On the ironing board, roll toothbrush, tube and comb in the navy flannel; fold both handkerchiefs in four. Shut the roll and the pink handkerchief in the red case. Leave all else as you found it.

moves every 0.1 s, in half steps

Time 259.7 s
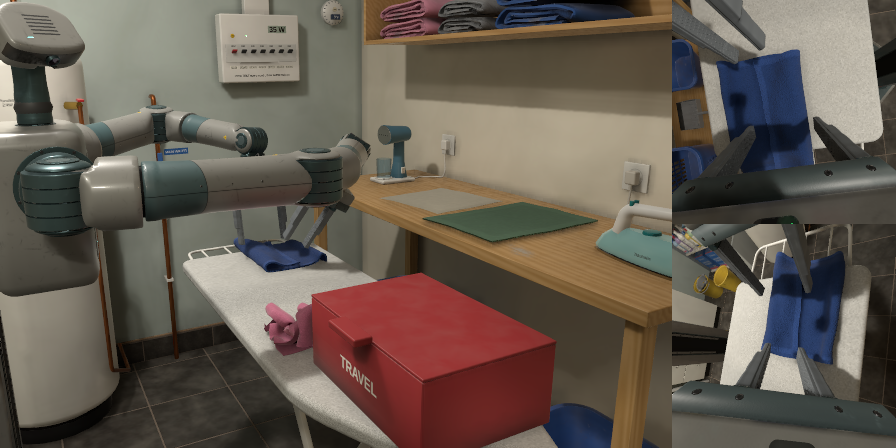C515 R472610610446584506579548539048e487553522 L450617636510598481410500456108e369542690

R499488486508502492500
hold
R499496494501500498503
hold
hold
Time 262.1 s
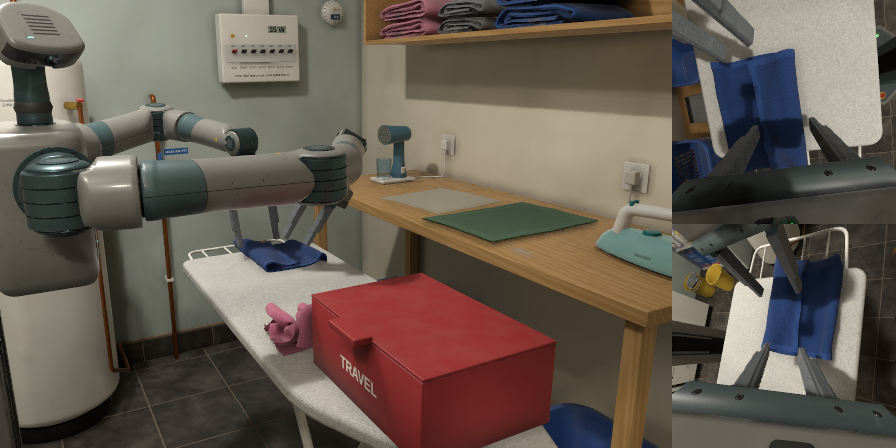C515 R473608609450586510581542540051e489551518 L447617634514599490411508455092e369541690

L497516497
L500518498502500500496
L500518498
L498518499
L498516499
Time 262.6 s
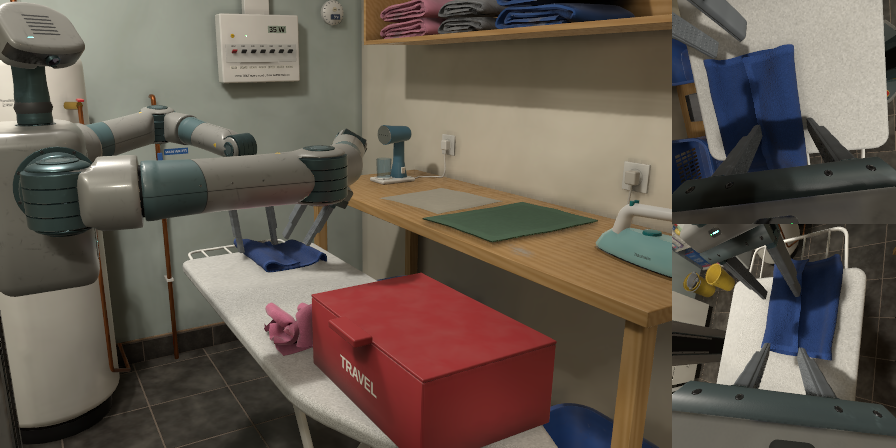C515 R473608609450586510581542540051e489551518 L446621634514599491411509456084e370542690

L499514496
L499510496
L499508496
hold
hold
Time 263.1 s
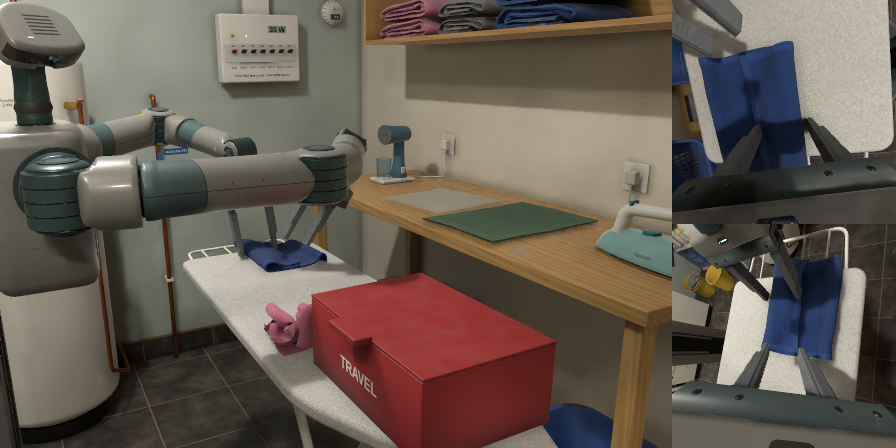C515 R473608609450586510581542540051e489551518 L446623633514599491411509456084e370544690

hold
hold
L500498498500500500496
hold
L500498498500500500496
hold
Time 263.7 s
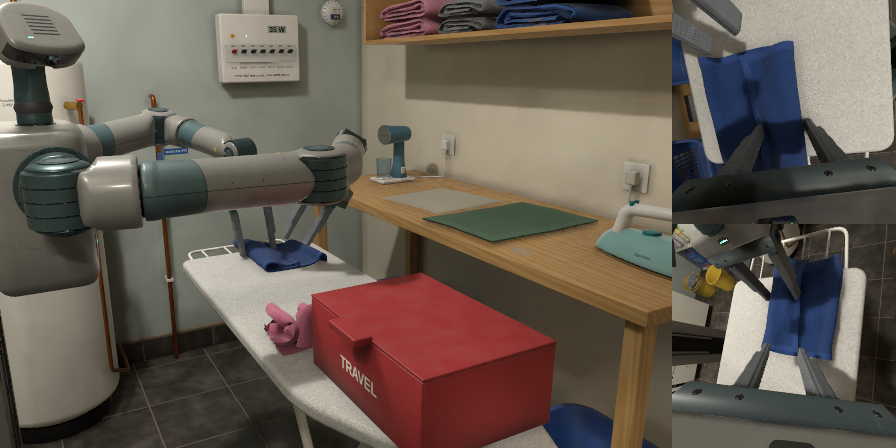C515 R473608609450586510581542540051e489551518 L446624634514599491411509456075e370544690

hold
hold
L500498498502500500496
hold
L500498498500500500496
L500498498500500500500
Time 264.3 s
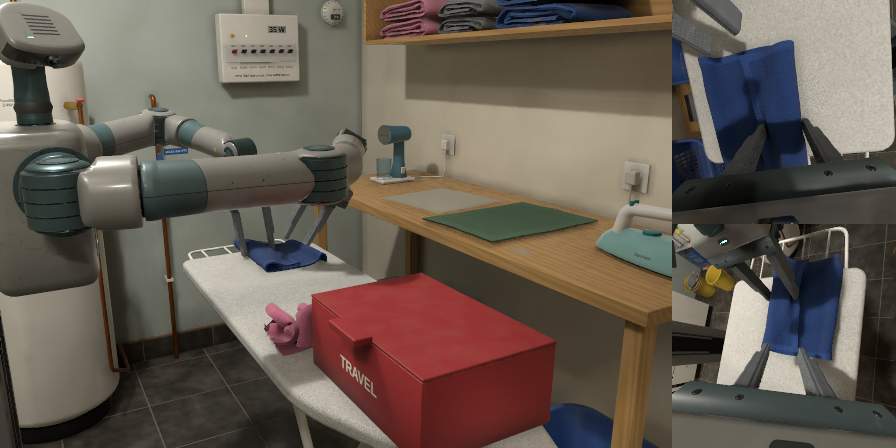C515 R473608609450586510581542540051e489551518 L446624634514599492411509456067e370544690

L500498498500500500497
hold
L500498498500500500496
hold
L500498498500500500497
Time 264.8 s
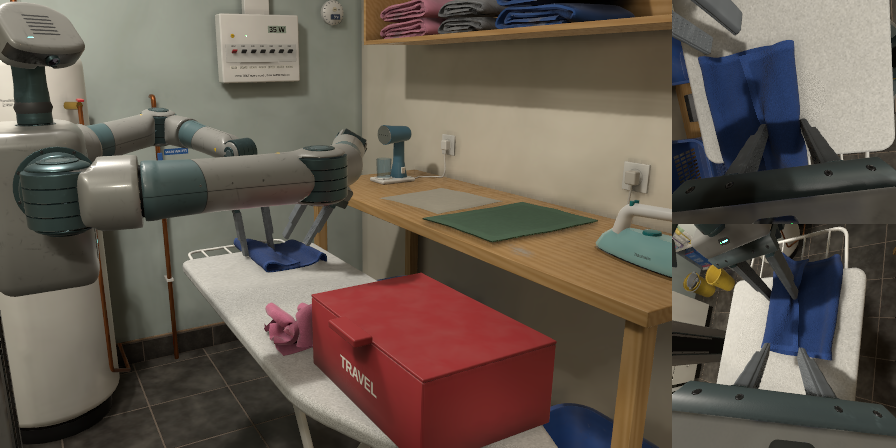C515 R473608609450586510581542540051e489551518 L447624634514599491411509456061e370544690

hold
hold
hold
L499496496500500500496
Le507492496
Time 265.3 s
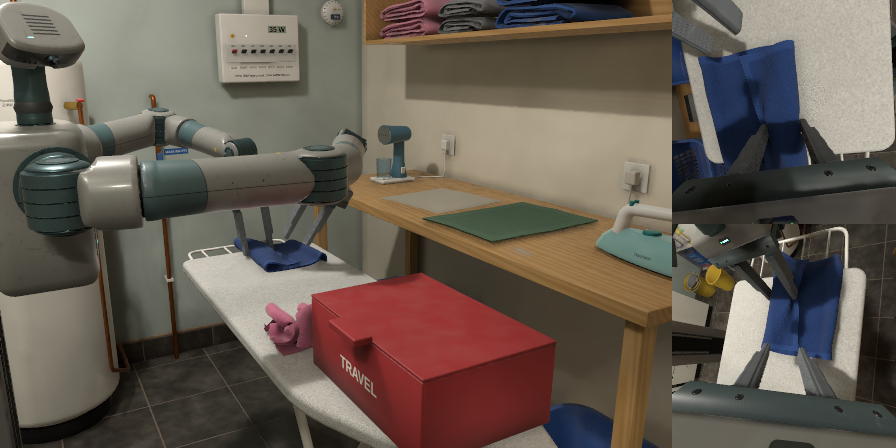C515 R473608609450586510581542540051e489551518 L447624634514599491411509456058e370544690

hold
L500498498
L500498498500500500496
hold
hold
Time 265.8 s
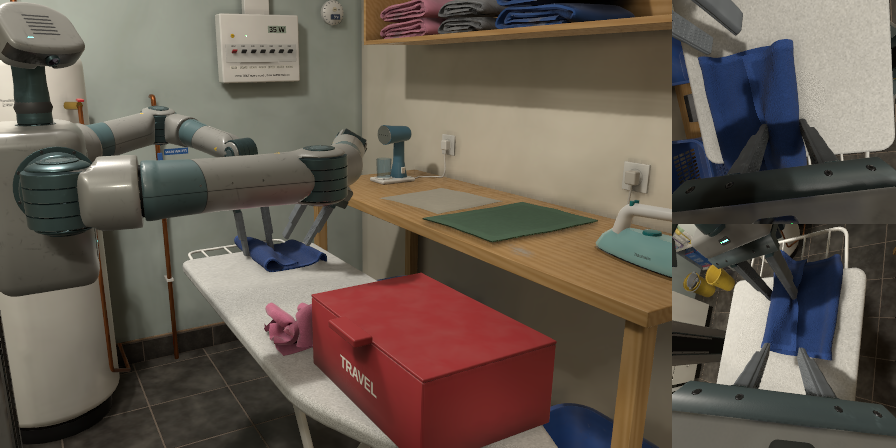C515 R473608609450586510581542540051e489551518 L447624634514599491411509456057e370543690

L500498498502500500506
hold
hold
L501498498500500500500
hold
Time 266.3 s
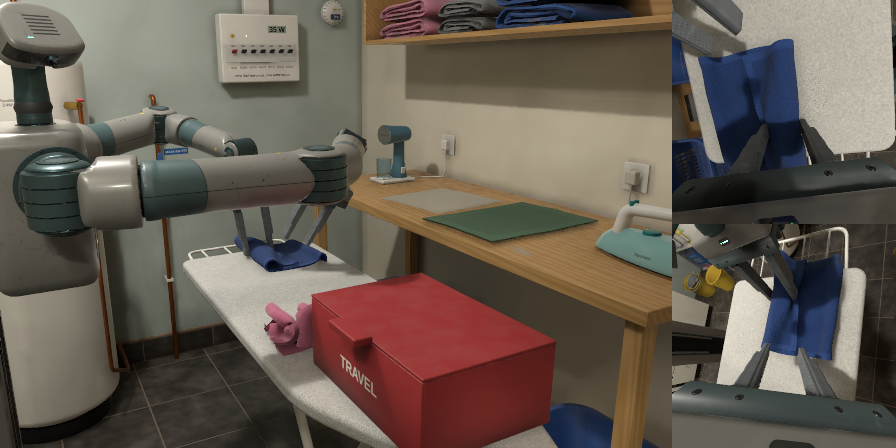C515 R473608609450586510581542540051e489551518 L447624634514599492411509456056e371543690

hold
L500498498500500500506
hold
L500498498500500500506
hold
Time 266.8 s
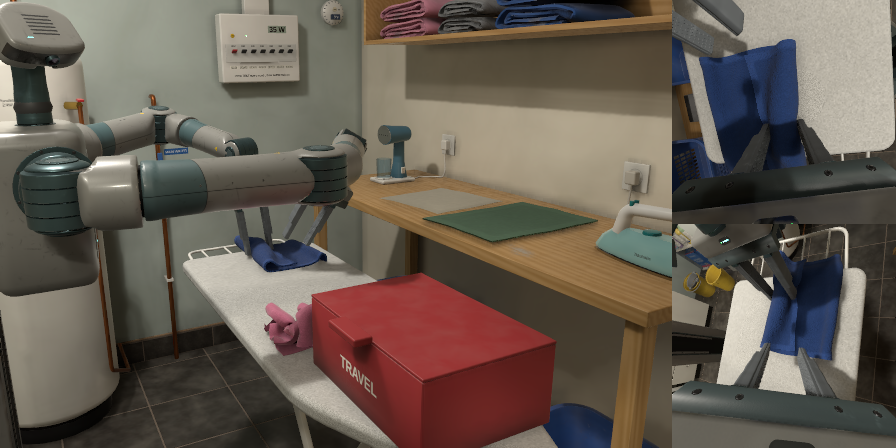C515 R473608609450586510581542540051e489551518 L447624634514599491411509456051e371543690

L500498498500500500506
hold
L500500498502500500506
hold
L500500498
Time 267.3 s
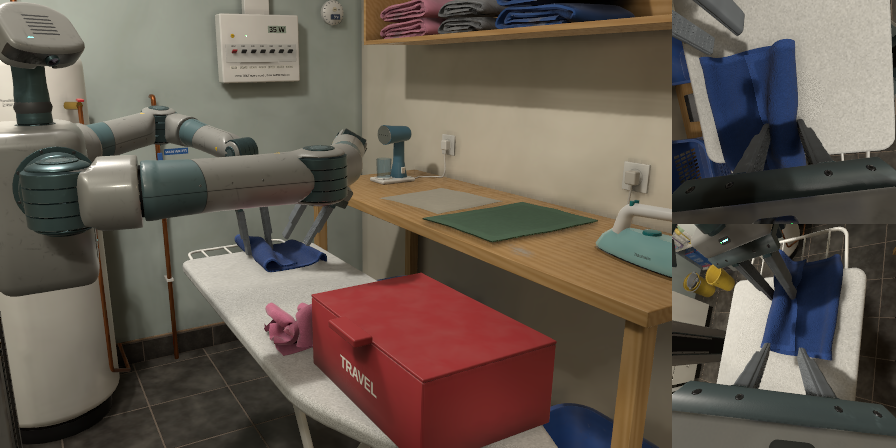C515 R473608609450586510581542540051e489551518 L447623634514599492411509456049e371543690

L500500498500500500500
hold
hold
hold
R499498494501500498500 L500500498
R498496492505500495500 L500498498499500502500
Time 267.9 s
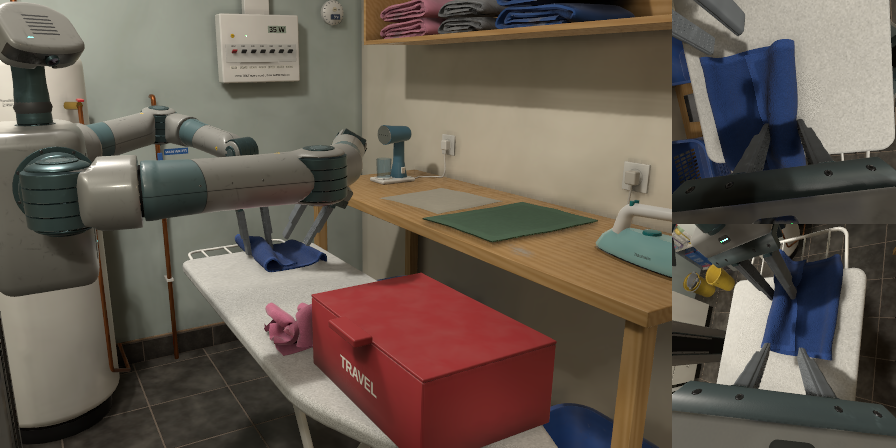C515 R473608609450586510581542540051e489551518 L447623634514599491411508456049e371543690

R499494486508500490500 L500498498498500507500
R498492482511502487504 L500496498495500512500
R494490477512502483500e515480451 L497494497493500514500
R492490475516502480500e516474445 L499492496492500516500
R490488474517502477500e515474443 L497490497492500516500
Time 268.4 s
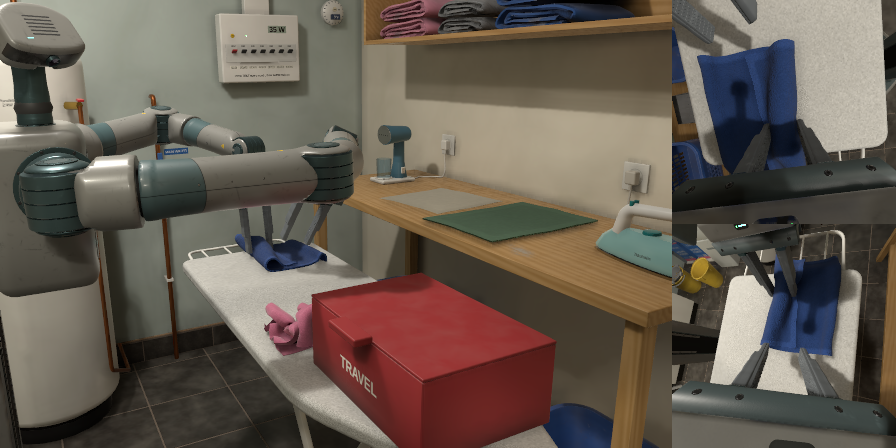C515 R472607606459590516585531542055e492548510 L447623634507599488410500456047e373543689

R488488476517502477504 L497490497492500518506
R487490479517500477500 L497490497492500518506
R483492481517500475500 L497490497490500519506
R482496484517500475500 L499490496490500519506
R478496487514500474500 L497490497489500521506
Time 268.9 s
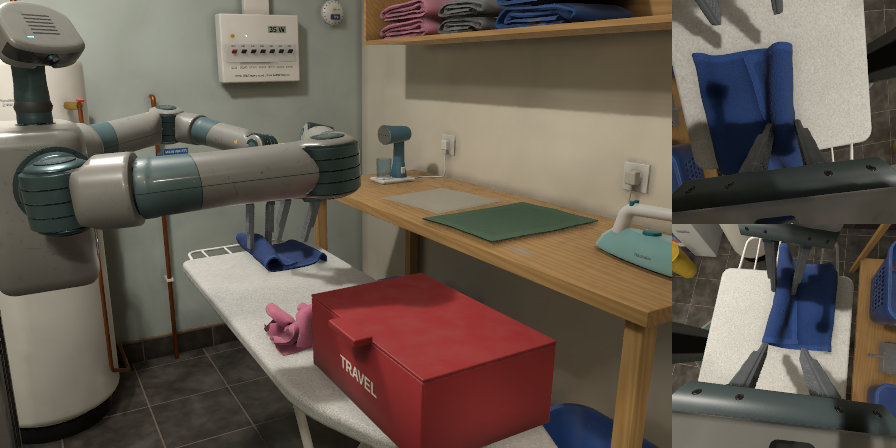C515 R470606602475593527589511544059e494543499 L447621634494598481411486456039e377542687

R476496487514500474500 L497490497489500523506
R473496490512500474503 L497488497489500523506
R471496491512500474500 L497488497489500523506
R471496492512500474500 L497488497489500523506
R470494495512500474500 L497490497489500523506
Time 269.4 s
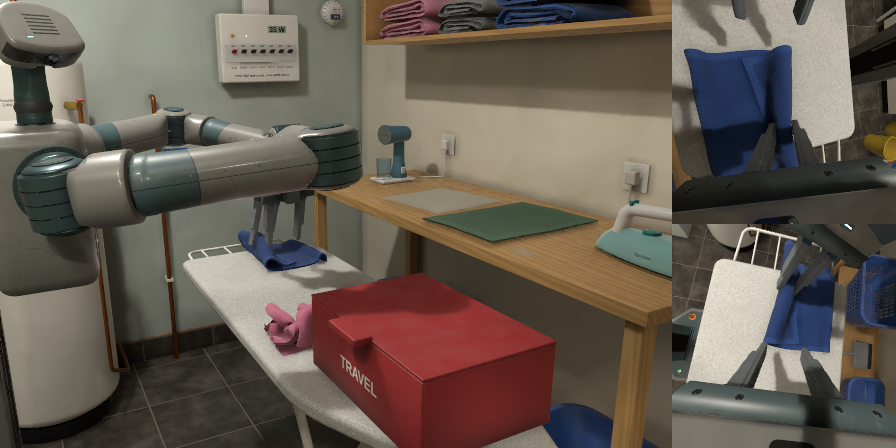C515 R465606600492593535589491544062e494539495 L447619634479594474415469458029e383544685

R470496495512500472500 L497490497489500523506
R468496497512500472500 L497490497489500523500
R469496499512500472503 L497490497489500523506
R466496506510502473500 L497492497489500523500
R465498510508502473500 L497492497489500523500
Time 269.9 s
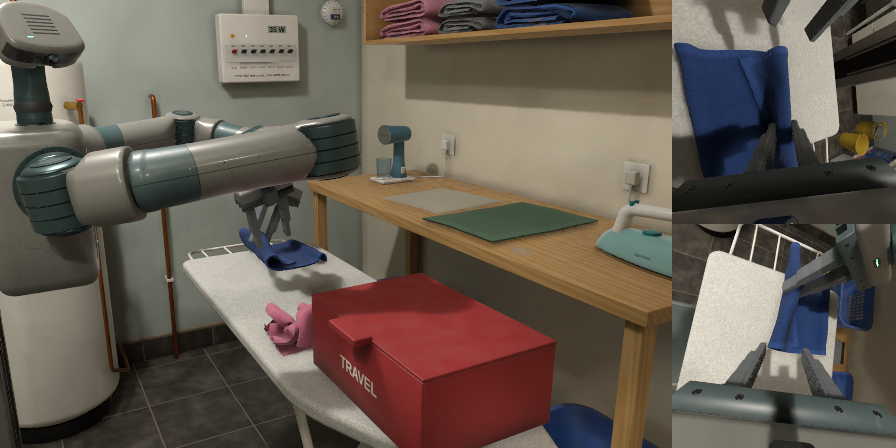C515 R459605600509590542586471542065e493535498 L446618633464587467421452461028e390546681

R465498517508502473500 L498494499489500521500
R464498521507502476500 L495494497490500519500
R464498523507502476500e480486571 L495492497490500519500
R465498525507502476500 L497492497490500519500
R468498528507502476500 L497492497491502521500
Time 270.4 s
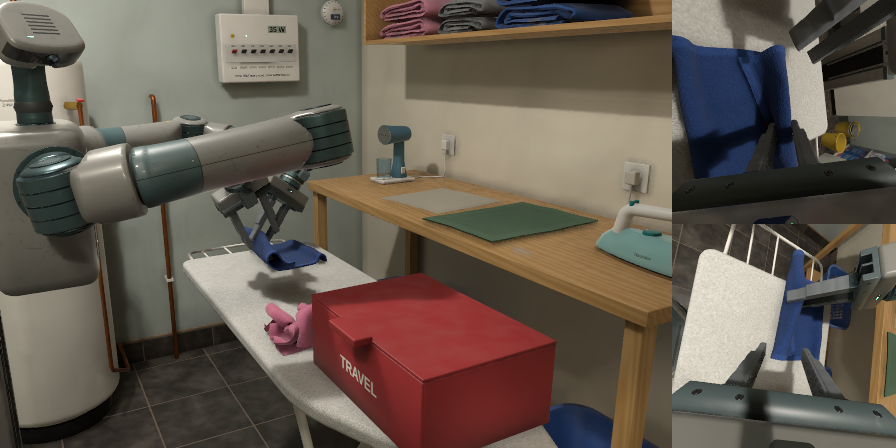C515 R453605604524586546581456540065e490532511 L446617633453579461428440464028e396549677

R470498530508502473500 L497494497491500521500
R475500531508504473500 L495494497489500523500e542516471
R476500528508504473500 L495492497488500526500e543510465
R480500527508506473500 L495492495488500526500e549504464
R482500527508506471500 L497492495488502526500e549508457
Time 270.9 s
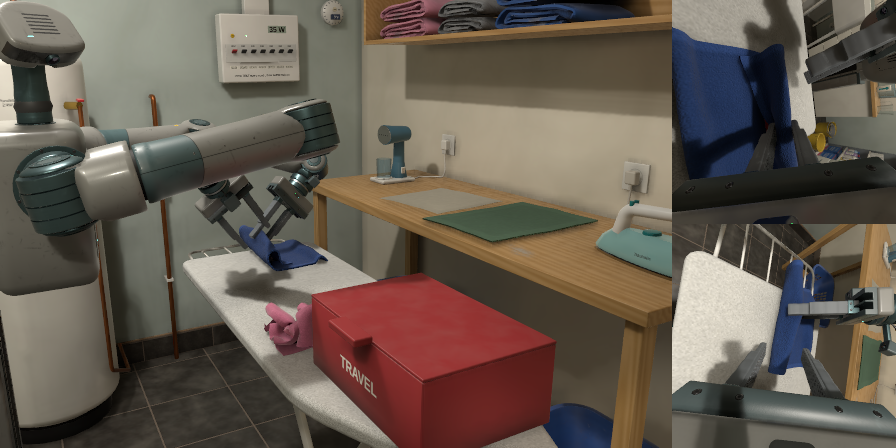C515 R448606611539578549572441536065e483531527 L445616633442568456439427469028e403551672

R485502524506504474500 L497494495489500523500e548510460
R487500524505504476500 L497492497491500521500
R490500517504504483500 L497494497492500516500e534508469
R493502512503502487500 L497496495495500514500e532502470
L497496497
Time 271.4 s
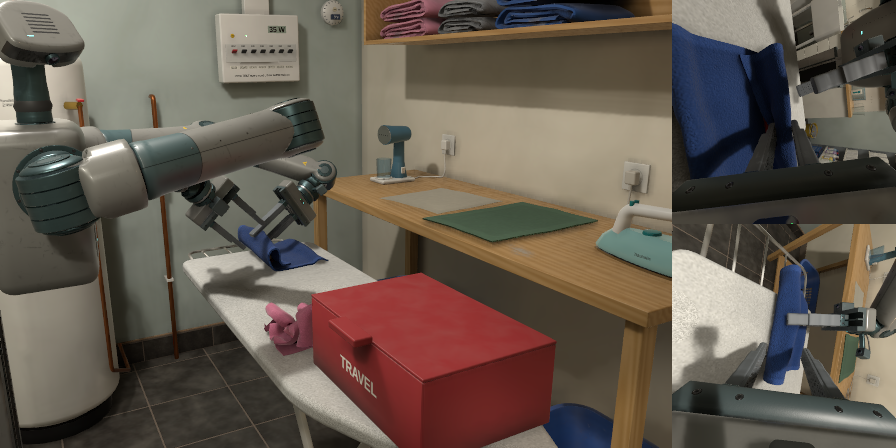C515 R446606616553569550563429531065e477532539 L445615633432555451450417475028e409553666

R499496502503500495500 L499494496499500504500
hold
hold
hold
hold
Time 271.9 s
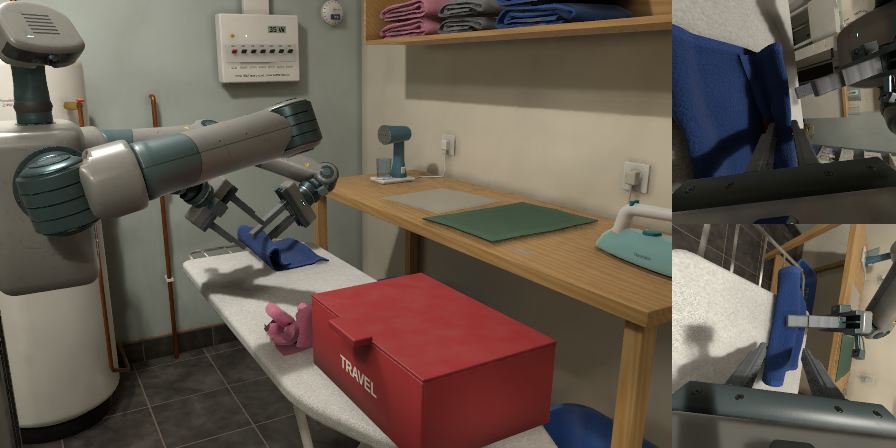C515 R445606616555567551561427530065e476532541 L445615633431553451453415476028e410552665

hold
R500500498499500502503 L500498498
R502500500497500503505 L502498500500500498500
R505502503495502505500 L504498501
R507504504496502507504 L509498502501500498500
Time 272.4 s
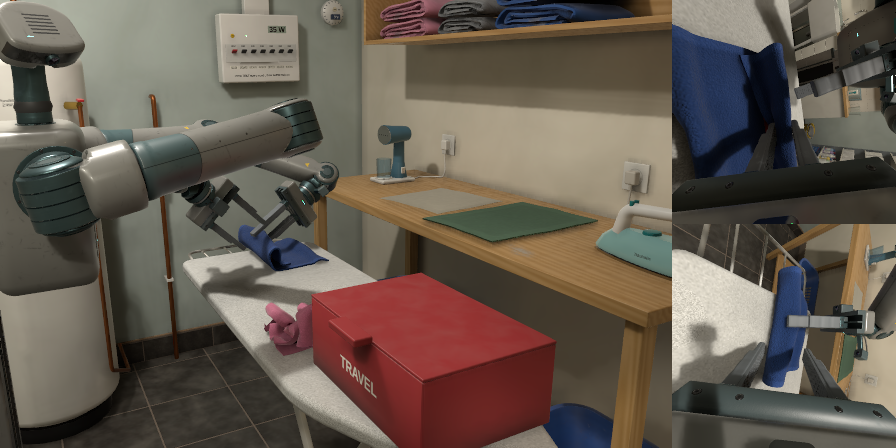C515 R446607617554569549563429531074e476532540 L445615633431553450452415476028e411552665

R510506508494502510500 L511498503503500495500
R511508510493502512503 L514498505
R513510509491502514500 L514500505503500495500
R511512510491502514500 L513500503503500495500
R510514508491502514500 L511502503503500495500
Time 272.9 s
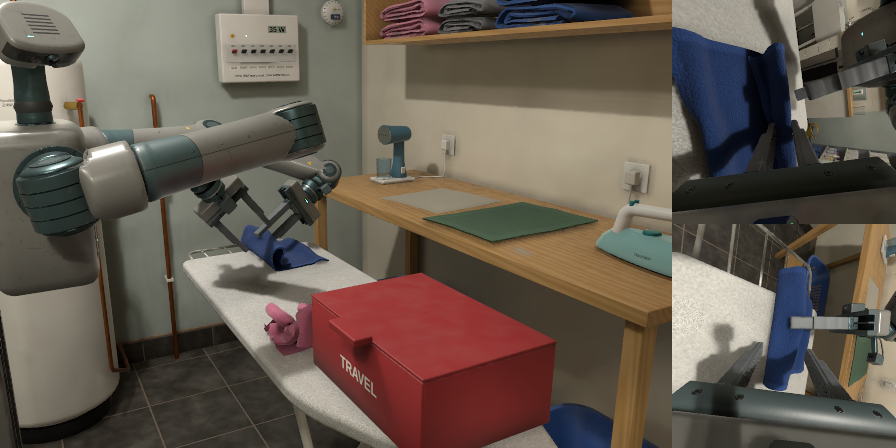C515 R448609619549575545568435534077e478533538 L448616634433555451450417475028e412552664

R510516508491502514505 L511504503503500495500
R510516506491502514500 L509504502503500495500
R510516506493500514500e511508485 L506506501e512500489
R510514506493500512500 L504506499501500496500
R512514507495500512503 L502506500
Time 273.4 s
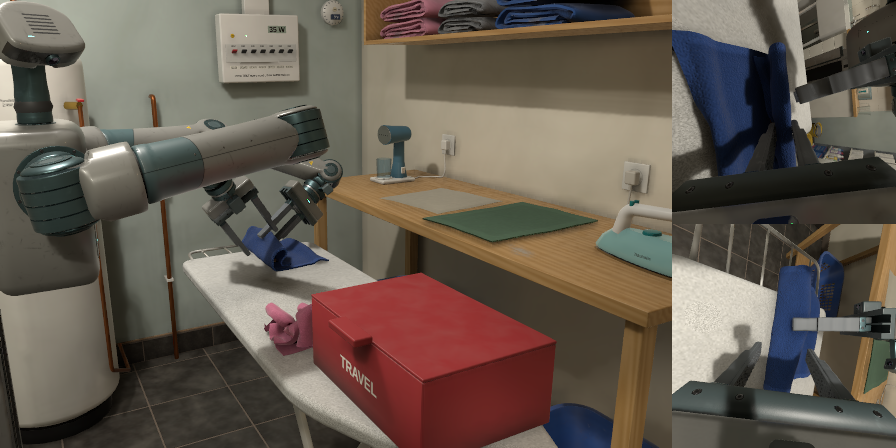C515 R450612621542582540574444537082e479535536 L450617635434558452448419474028e413551663

R510512506494500510500 L500506498501500496500
R510512506496500509500 L498506499
R507510502498500507500
R504506501 L498502499502500500500
R502502500499500502500
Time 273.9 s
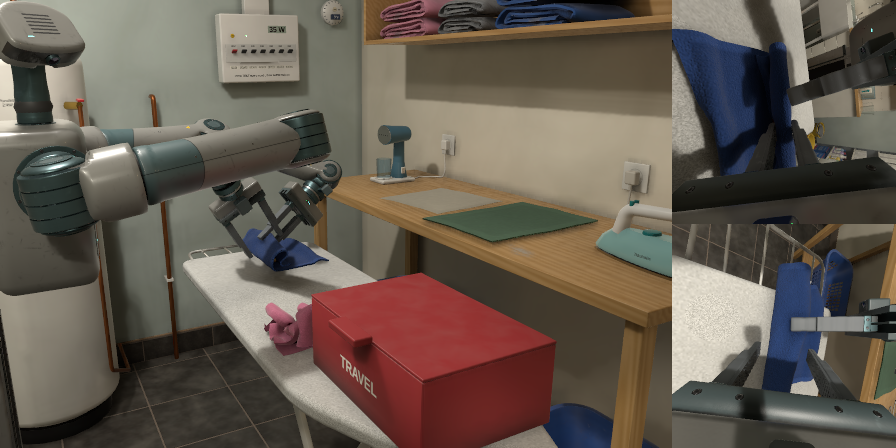C515 R452615622537585537578450538085e480536535 L450618635435559452446420473028e412551663

L499500496
hold
R500498498
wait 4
L497498497
hold
hold
hold
R501502498
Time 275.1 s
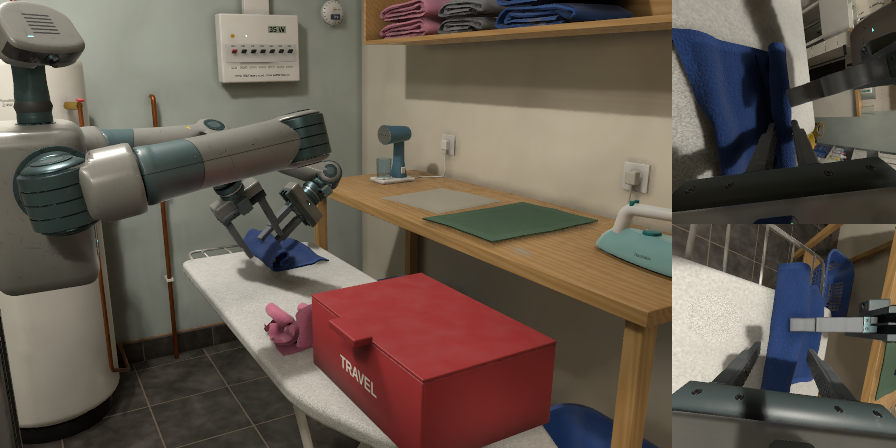C515 R452615623536586537578450539085e480536534 L450619635435559453446420473028e413551663

R504506499
R506508501
R507508502
R507508502
R509508502
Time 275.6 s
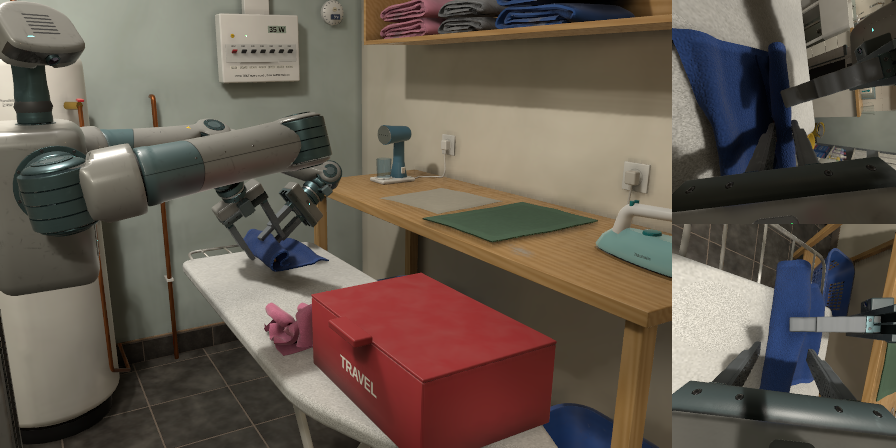C515 R454617623536586537578450539085e481538534 L450619635435559453446420473028e413551663

R509506502502500500500
R511504502
R511504503
R511502503500500500497
R511502503 L497498497
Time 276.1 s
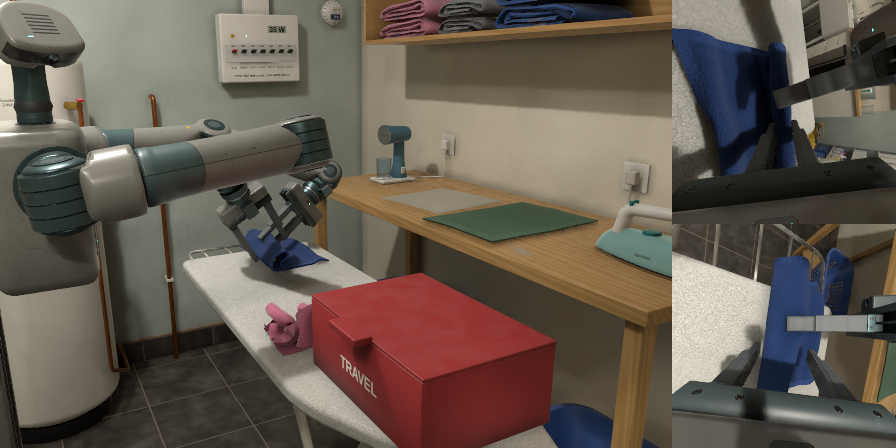C515 R456618624536585537578450538085e481539534 L450619635435559453446420473028e413551663

R511500503500500500497
R511500503
R511500503502500500496
R509504504
R507508502500500500496
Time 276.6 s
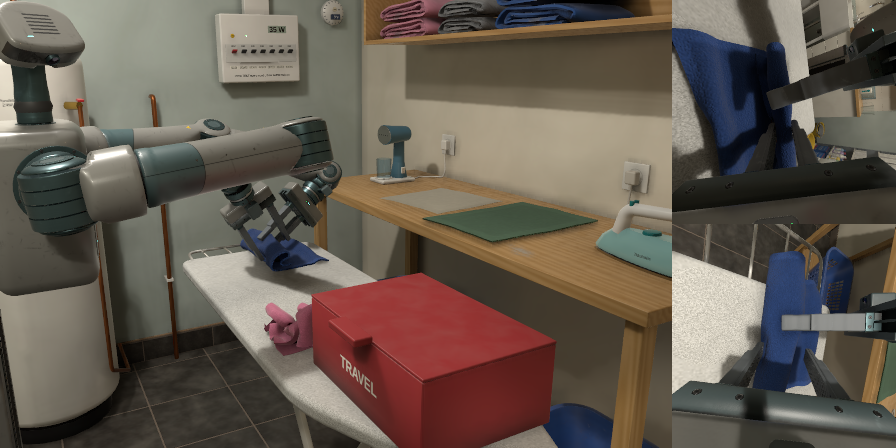C515 R458619625536585537578450538075e481540533 L450619635435559453446420473028e412551663

R502510500500500500500
R500510498500500500496
hold
R499504496500500500496
hold
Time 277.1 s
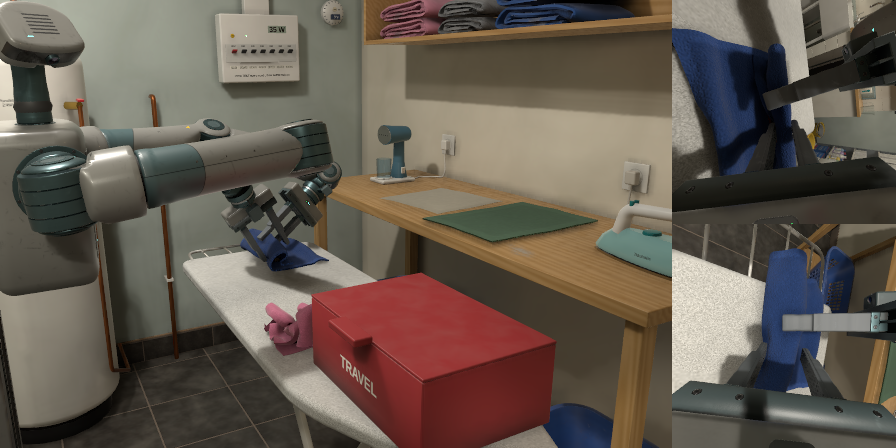C515 R459620626536585537578450538063e481541534 L450618635435560453446420473028e412551663

R500502498500500500496
hold
R500500498502500500496
hold
R500498498502500500496
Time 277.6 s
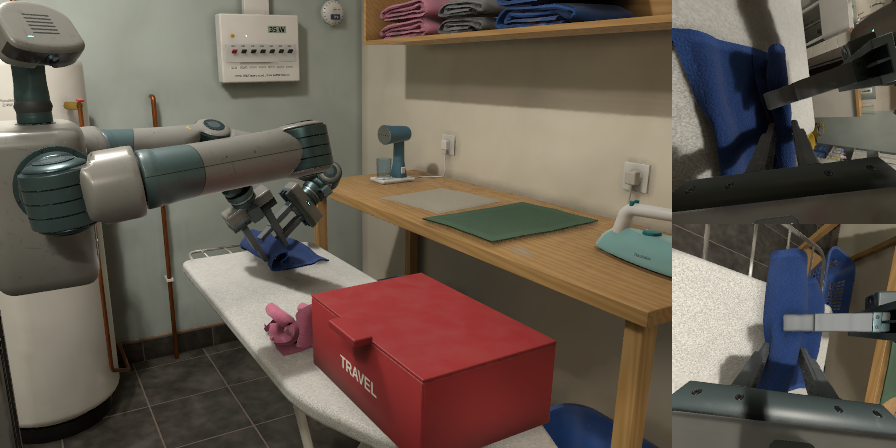C515 R458621625536586537578450538054e482541533 L450619635435559453446420473027e412551663

hold
R500496498500500500496
hold
R500496498500500498496
hold
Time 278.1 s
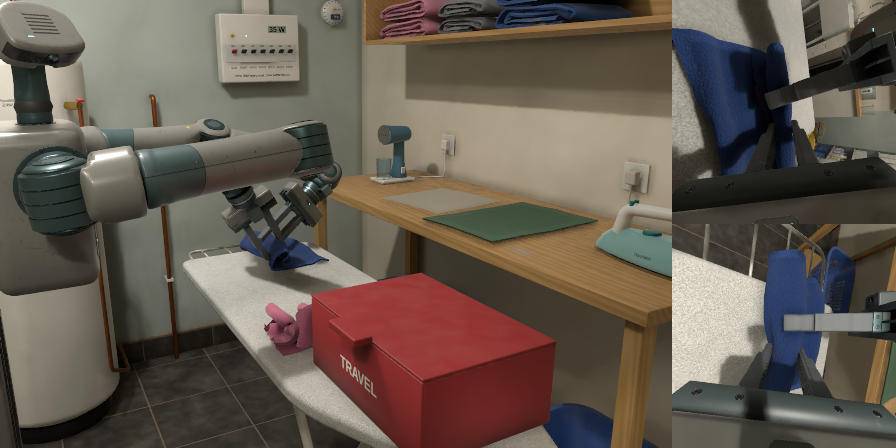C515 R458621625536586537578451538044e482541533 L450619635435560453446420473027e412551663

R500498498501500498496
R500498498502500500500
R500498498502500500496
hold
hold
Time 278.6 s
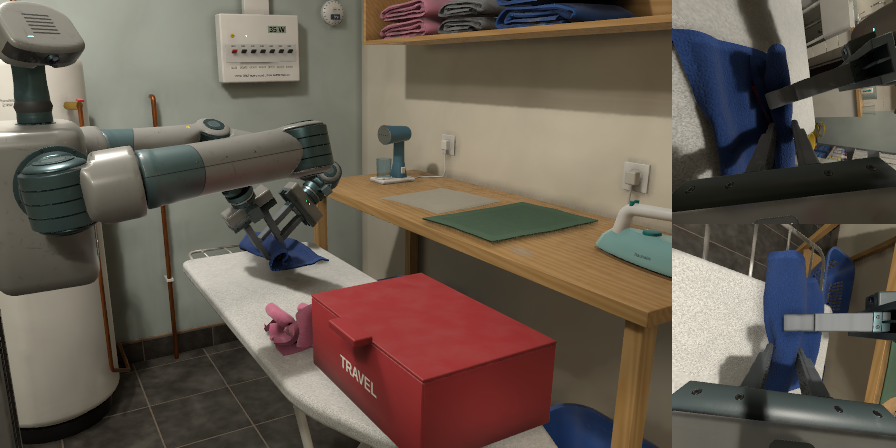C515 R458621625536585538578450538040e482541533 L450619635435560453446420473028e412551663

hold
R500498498500500500496
hold
R501498498500500500506
R501498498501500498500
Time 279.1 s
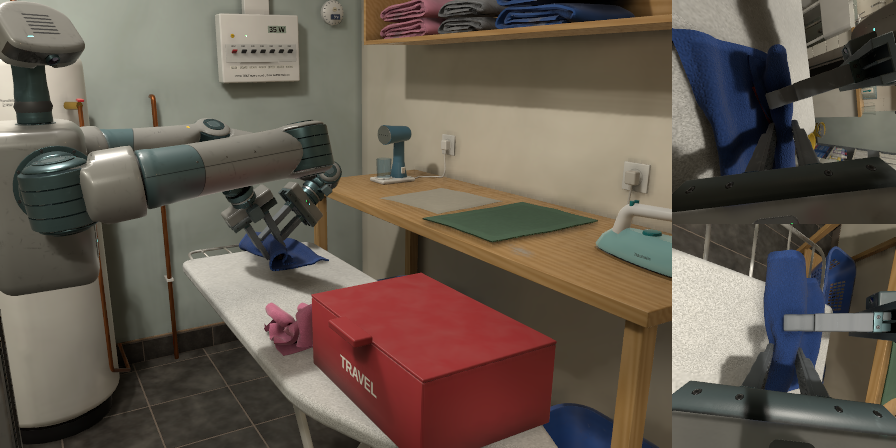C515 R458621625535586537578451539038e482541533 L450619635436560453446420473028e412551663

hold
hold
R500498498501500498506
hold
L495494495
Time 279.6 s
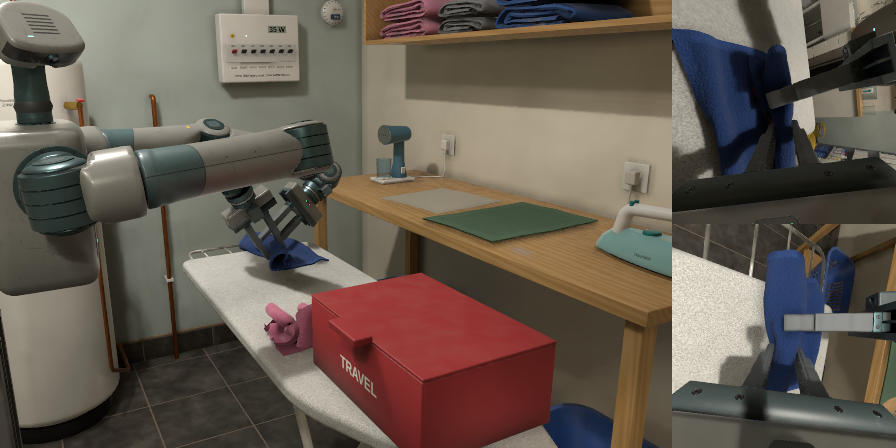C515 R458621625536585538578450539038e482541533 L450619635436560453446420473028e412551663

L492492494500500500514
L495486495
R500498498500500500506 L497482497
L504478501
R500498498500500500506 L512476505
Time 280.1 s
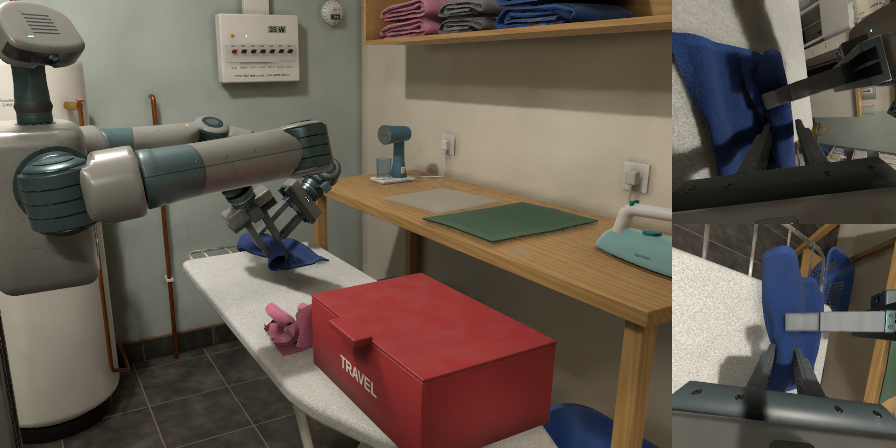C515 R459621625536585538578450539032e482541533 L450616635436560453446420473042e412550664

R500498498 L519478510e533492467
R500498498500500500496 L522480513500500500503e543484457
L522482513500502502500e550474441
R499498496500500500496 L522480515500500500500e554470435
R497498497500500502500 L522478515501500498500e551470436
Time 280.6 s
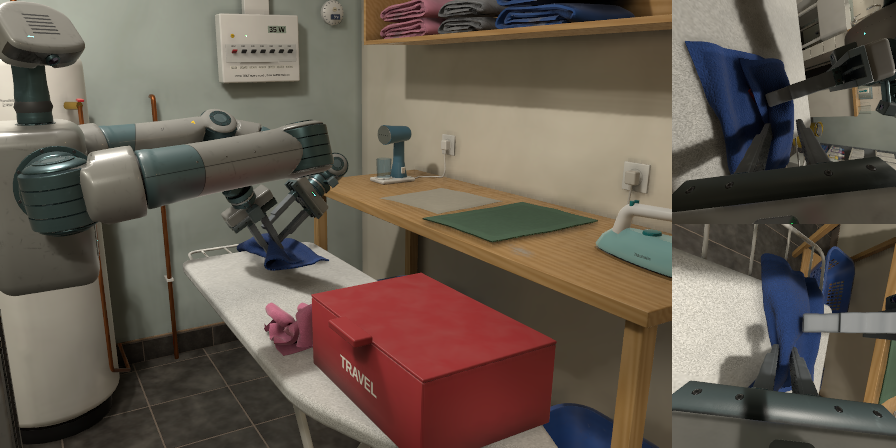C515 R459621626536585537578450539020e482541534 L454613638435559452447420473045e418545657

R497498497499500502496 L521476518501498494505e537472448
R497500497498500507500 L517476519502498489500
R497500497496500509496 L511476522503496487503
R498500499496500509500 L508478523503496485500
R495500497496500509500 L504480524503494485503e481488525
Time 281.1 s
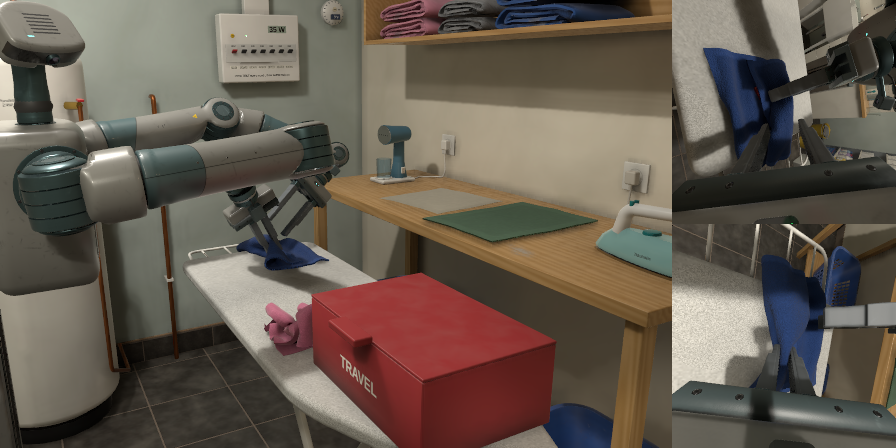C515 R458621625532588536580455540016e482541533 L458608643440564451442424471056e420538652

R495500497496500509500 L502480524503494485500e478492530
R495500497495500512496 L500482525501494485503e475494531
R497500497495500512500 L500480527502494483500e467488535
R497500497493500514500 L498482525502494483505e463486536
R495502495492500516500 L495484522502494481500e458482539
